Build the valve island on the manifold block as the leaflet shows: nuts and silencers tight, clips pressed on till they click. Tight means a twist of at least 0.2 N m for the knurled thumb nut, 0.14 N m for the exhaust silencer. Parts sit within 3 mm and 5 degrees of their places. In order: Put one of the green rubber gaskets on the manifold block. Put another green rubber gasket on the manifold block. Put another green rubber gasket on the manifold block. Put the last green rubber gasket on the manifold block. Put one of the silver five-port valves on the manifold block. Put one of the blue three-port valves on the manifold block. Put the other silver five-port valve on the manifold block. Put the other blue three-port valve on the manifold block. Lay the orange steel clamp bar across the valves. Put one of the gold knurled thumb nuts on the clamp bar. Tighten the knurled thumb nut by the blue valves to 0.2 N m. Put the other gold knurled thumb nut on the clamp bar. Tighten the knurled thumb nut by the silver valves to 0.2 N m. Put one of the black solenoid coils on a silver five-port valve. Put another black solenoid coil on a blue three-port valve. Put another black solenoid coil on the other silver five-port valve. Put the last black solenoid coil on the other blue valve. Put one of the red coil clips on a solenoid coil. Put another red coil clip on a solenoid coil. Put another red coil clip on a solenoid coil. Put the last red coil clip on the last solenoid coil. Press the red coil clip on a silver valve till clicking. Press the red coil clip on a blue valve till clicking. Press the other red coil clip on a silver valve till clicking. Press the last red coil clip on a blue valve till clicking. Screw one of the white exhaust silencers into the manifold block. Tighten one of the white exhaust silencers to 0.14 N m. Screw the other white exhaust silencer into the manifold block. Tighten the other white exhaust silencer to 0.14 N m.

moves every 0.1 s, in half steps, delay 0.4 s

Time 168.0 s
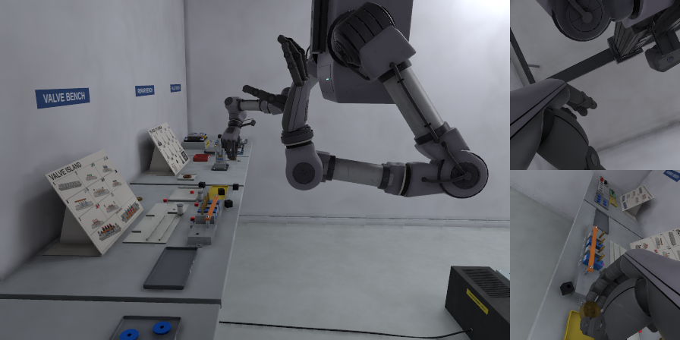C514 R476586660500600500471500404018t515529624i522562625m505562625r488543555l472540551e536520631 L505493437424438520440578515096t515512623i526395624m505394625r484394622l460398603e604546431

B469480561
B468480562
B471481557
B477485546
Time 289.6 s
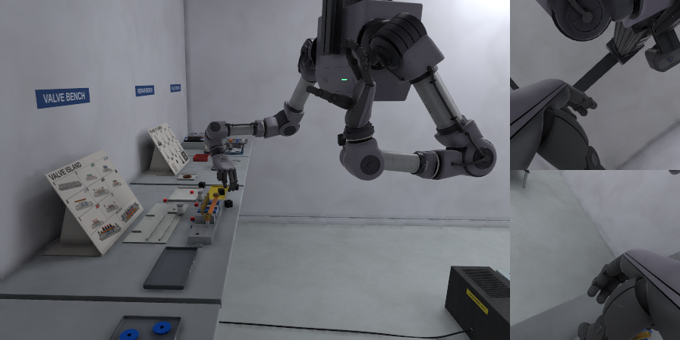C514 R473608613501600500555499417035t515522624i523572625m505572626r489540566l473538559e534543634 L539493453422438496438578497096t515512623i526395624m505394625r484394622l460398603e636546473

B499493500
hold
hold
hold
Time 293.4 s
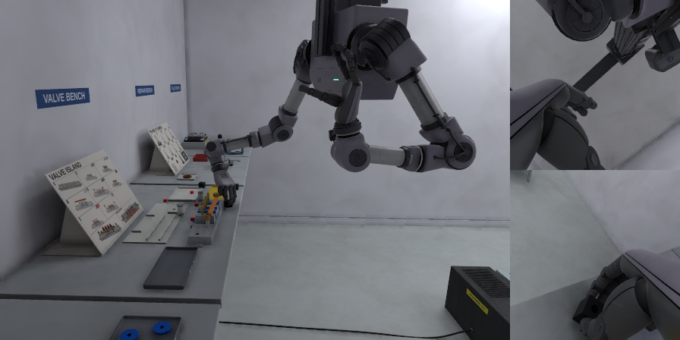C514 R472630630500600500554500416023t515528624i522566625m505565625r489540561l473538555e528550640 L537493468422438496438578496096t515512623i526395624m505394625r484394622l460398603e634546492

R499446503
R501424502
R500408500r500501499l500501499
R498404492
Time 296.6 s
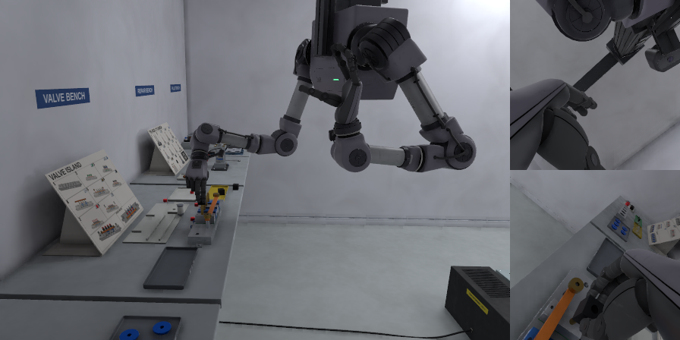C514 R452604565500600499502499400023t515528624i522566625m505565625r488542556l472540551e528559600 L537493468422438496438578496096t515512623i526395624m505394625r484394622l460398603e634546492

R501500497
hold
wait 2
R498502501499498498500
R496504502500498496500
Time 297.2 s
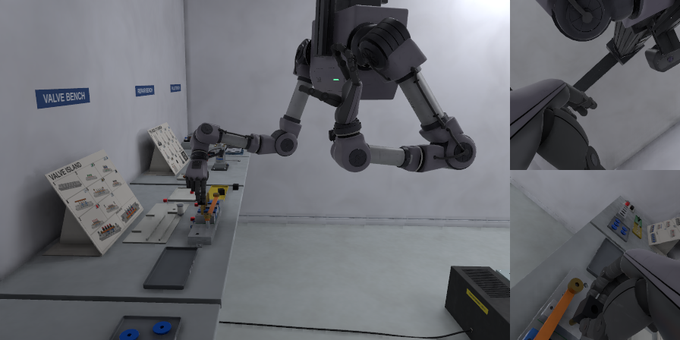C514 R452604564500600499502499400023t515528624i522565625m505565625r488543556l472541550e528559600 L537493468422438496438578496096t515512623i526395624m505394625r484394622l460398603e634546492

R496504502
R500506500
R502506499
hold
hold
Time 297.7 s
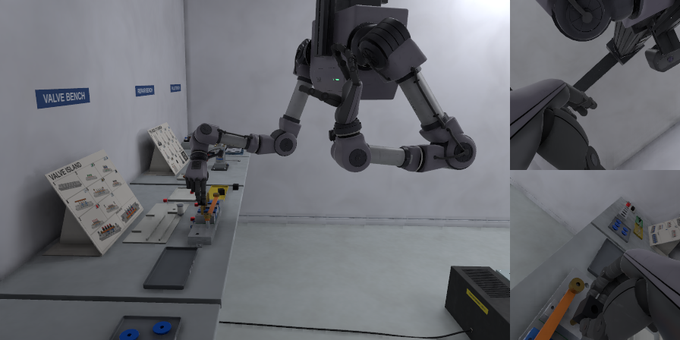C514 R452605565501600499502499400023t515528624i522565625m505565625r488543556l472541550e527559600 L537493468422438496438578496096t515512623i526395624m505394625r484394622l460398603e634546492

R500512500
R500526500
R500530500
R500528500
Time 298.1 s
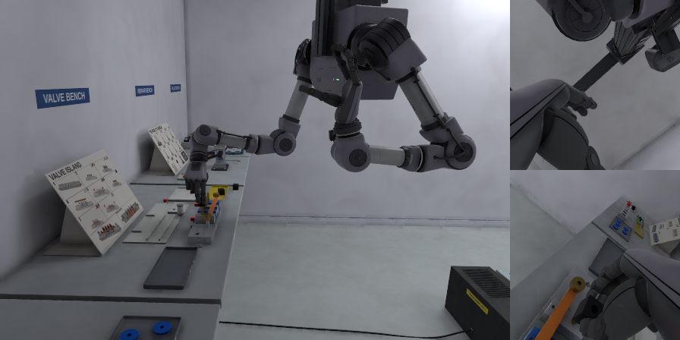C514 R452606564502600499502499400023t515528624i522565625m505565625r488543556l472541550e526559600 L537493468422438496438578496096t515512623i526395624m505394625r484394622l460398603e634546492

R500524500
R500520500
hold
hold
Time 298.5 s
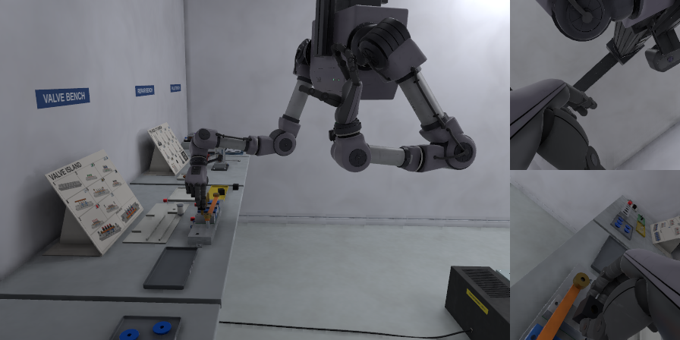C514 R452610564502600499502499400023t515528624i522565625m505565625r488543556l472541550e526559600 L537493468422438496438578496096t515512623i526395624m505394625r484394622l460398603e634546492

hold
hold
Rt500511498i500495499m500494498
Rt501500500i500499500m500499500
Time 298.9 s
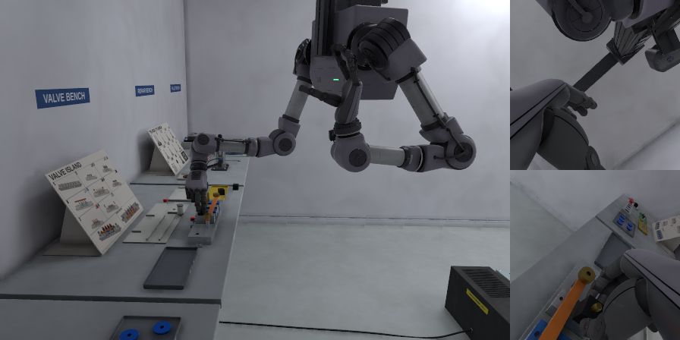C514 R452615564502600499502499400023t515528624i522565625m505565625r488543556l472541550e526558599 L537493468422438496438578496096t515512623i526395624m505394625r484394622l460398603e634546492

Rt500499500i500501500m500501500
hold
Ri500501500m500501500
Rt500500499i500501500m500501500
Rt500496500i501505500m500505500
Rt500494500m500506500r500498505l500499504
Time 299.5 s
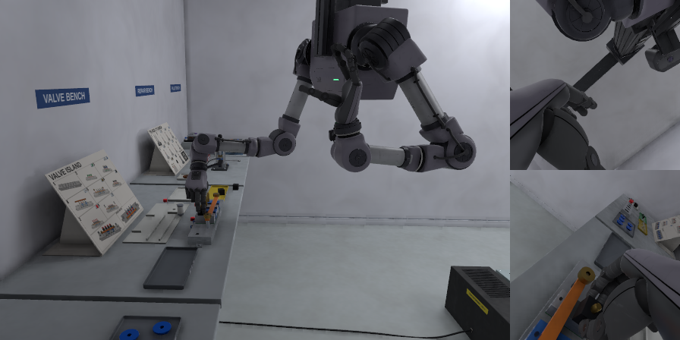C514 R452614564501600499502499400026t515525625i522567626m505566625r488543556l472541550e526558599 L537493468422438496438578496096t515512623i526395624m505394625r484394622l460398603e634546492

Rt500496500r500499505l501497505
Rt500499500m500502500r500499505l500499505
R500488500r500499505l500499504
R498462501r500499505l500499504
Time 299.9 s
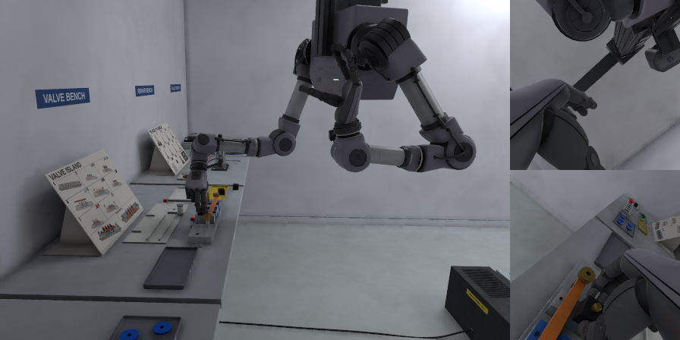C514 R452614564502600499502499400031t515523624i523570625m505569625r488543556l472541550e526558599 L537493468422438496438578496096t515512623i526395624m505394625r484394622l460398603e634546492

R499442507500504500500r500499504
R501436515500512500500
R503452526500520500500l500500501
R502478538500528500500
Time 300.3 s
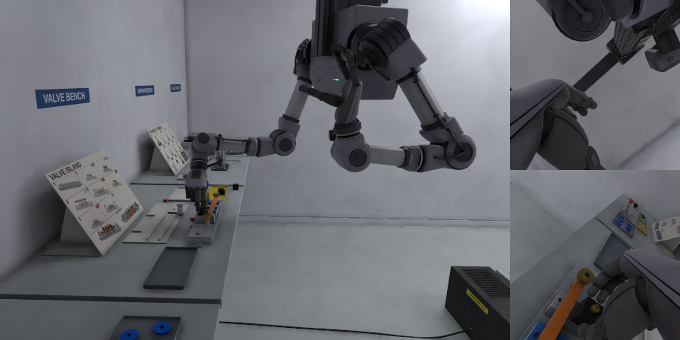C514 R452612564502600499502499400036t515521624i523572625m505573625r489541563l473539557e526558599 L537493468422438496438578496096t515512623i526395624m505394625r484394622l460398603e634546492

R503496546499534498500
R505502547499536498500
R504500545500536500500
R504500545501536502500
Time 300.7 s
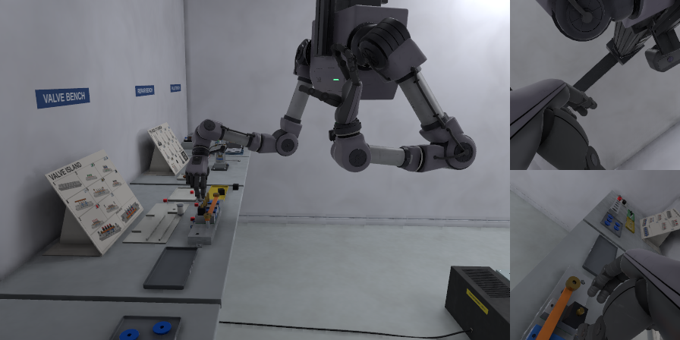C514 R452601569501600499491499400036t515521624i523572625m505573625r489540566l473537559e529559604 L537493468422438496438578496096t515512623i526395624m505394625r484394622l460398603e634546492

R504502548500536500500
R503502546500536500500
R503500546501536502500
R506500545500534500500
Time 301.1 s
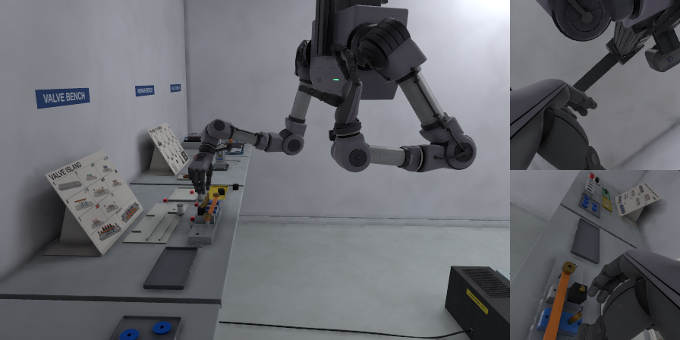C514 R453600579501600498464499407036t515521624i523572625m505573625r489540566l473538559e536560615 L537493468422438496438578496096t515512623i526395624m505394625r484394622l460398603e634546492

R504500545500536500500
R503500546500536500500
R504500545500536500500
R504500545501536502500
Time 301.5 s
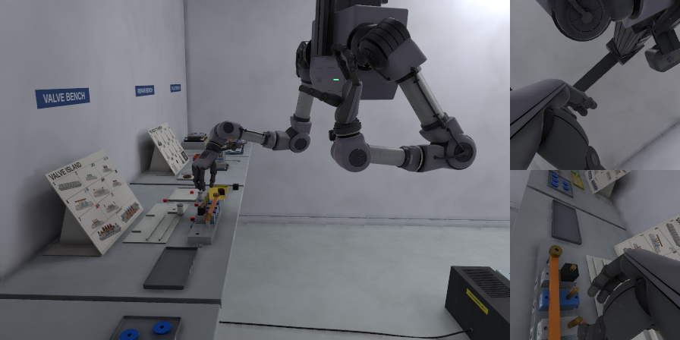C514 R453600589500600498440499420036t515521624i523572625m505573625r489540566l473538559e544559625 L537493468422438496438578496096t515512623i526395624m505394625r484394622l460398603e634546492

R504502545503534501500
R504502545502534499500
R503500546500536500500
R504500548500536500500
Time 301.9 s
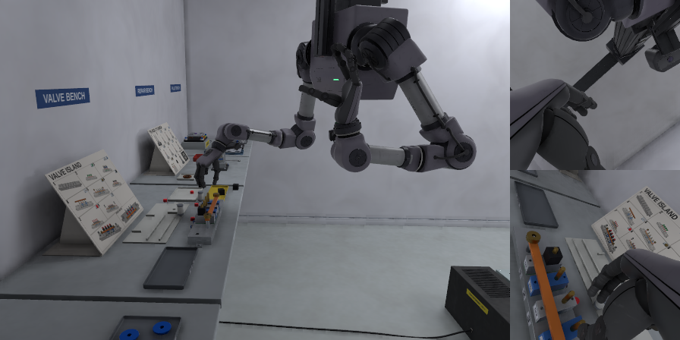C514 R454600600500600498420499440036t515521624i523572625m505573625r489540566l473538559e550557633 L537493468422438496438578496096t515512623i526395624m505394625r484394622l460398603e634546492

R504502545502536499500
R504500545503536501500
R504500544501536502500
R503500546500536500500
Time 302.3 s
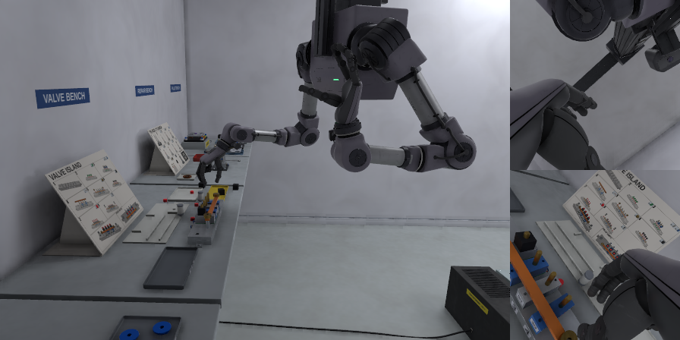C514 R455600610500600498407499463036t515521624i523572625m505573625r489540566l473538559e555555639 L537493468422438496438578496096t515512623i526395624m505394625r484394622l460398603e634546492

R503502546502536499500
R504502545502536499500
R504502545500536500500
R504500548500536500500
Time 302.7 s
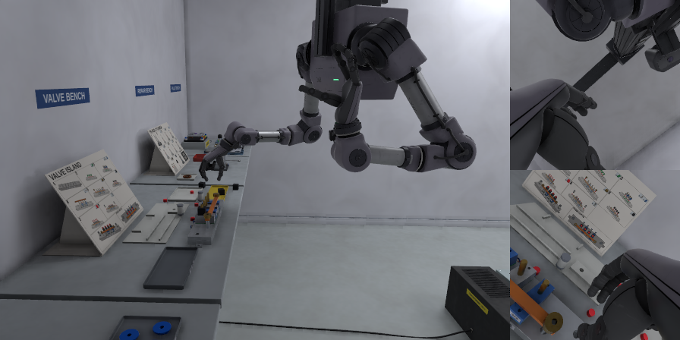C514 R456600620499600498400499490036t515521624i523572625m505573625r489540566l473538559e559552643 L537493468422438496438578496096t515512623i526395624m505394625r484394622l460398603e634546492

R504500548502536499500
R504500545502536499500
R504500544502536499500
R503500546502536499500
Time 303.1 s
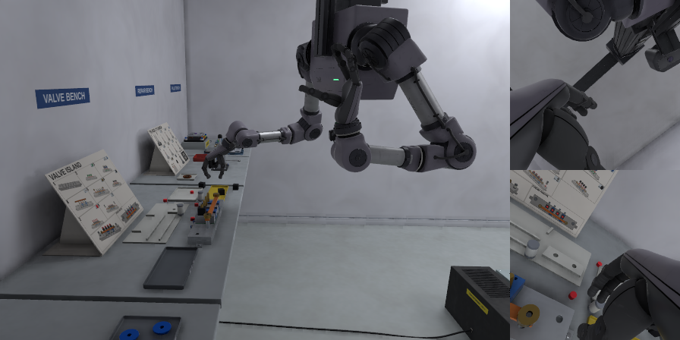C514 R456601630499600499402500518036t515521624i523572625m505573625r489540566l473538559e560550647 L537493468422438496438578496096t515512623i526395624m505394625r484394622l460398603e634546492

R503500546500534500500
R503500546500534500500
R504500545502536499500
R504500544502536499500
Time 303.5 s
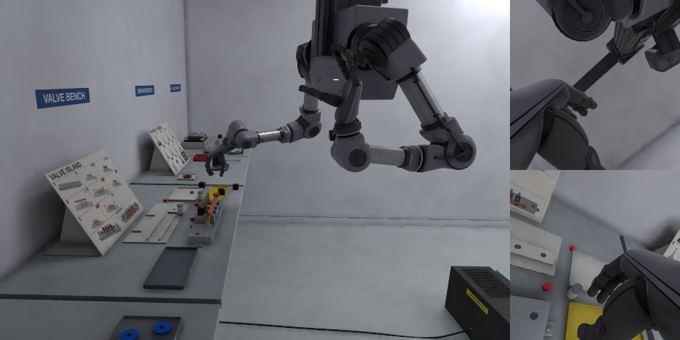C514 R457601641500600499410500544036t515521624i523572625m505573625r489540566l473538559e559548650 L537493468422438496438578496096t515512623i526395624m505394625r484394622l460398603e634546492

R503500546502536499500
R503500546502536499500
R504500545500536500500
R504500545500536500500
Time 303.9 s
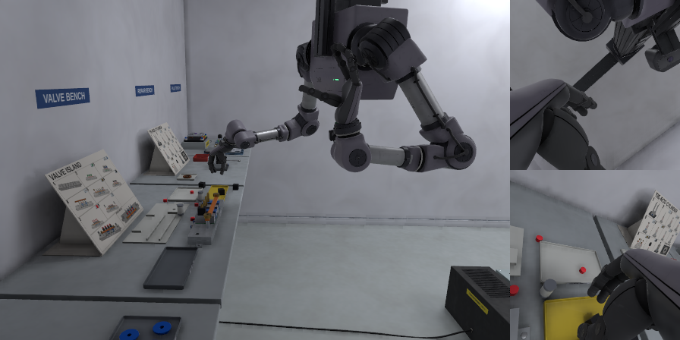C514 R458601651500600499426500567036t515521624i523572625m505573625r489540566l473538559e557546653 L537493468422438496438578496096t515512623i526395624m505394625r484394622l460398603e634546492

R503502546502536499500
R502506545502534499500
R503520535500526500500
R502540520500516500500
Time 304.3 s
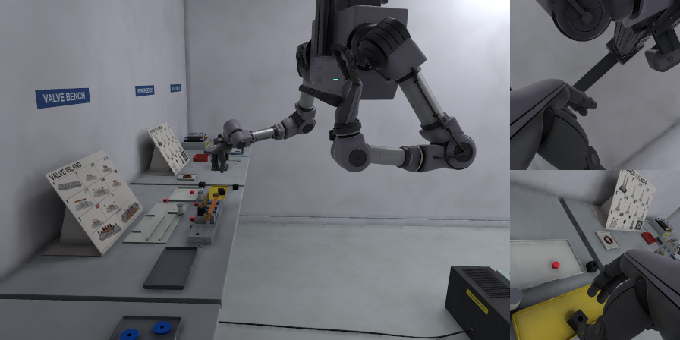C514 R459601661500600499447501585036t515521624i523572625m505573625r489540566l473538559e554544656 L537493468422438496438578496096t515512623i526395624m505394625r484394622l460398603e634546492

R502542504
R501522497
hold
hold
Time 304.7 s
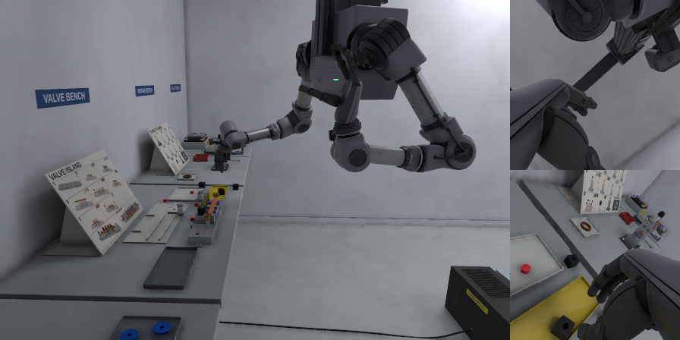C514 R459604670500600499467501594036t515521624i523572625m505573625r489540566l473538559e549544656 L537493468422438496438578497096t515512623i526395624m505394625r484394622l460398603e634546492

hold
R501524502t500498500i500502500m500502500
R501548502500502500500
R502562499
